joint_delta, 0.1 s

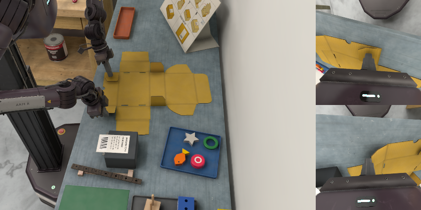R joints -40 25 -9 122 -25 -56 52, 273 -169 40, 27 16 -95, 3 98 17, 0. L joints 55 49 -121 115 -9 -37 119, 286 84 21, 24 -34 -91, 10 94 -33, 0. Torso joints 880. Base. Camera 405 -956 1020, 7 64 -77, 100 -8 2

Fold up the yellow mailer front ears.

R498455548505378542553500 L497496500493500506501501 T499 B500500500
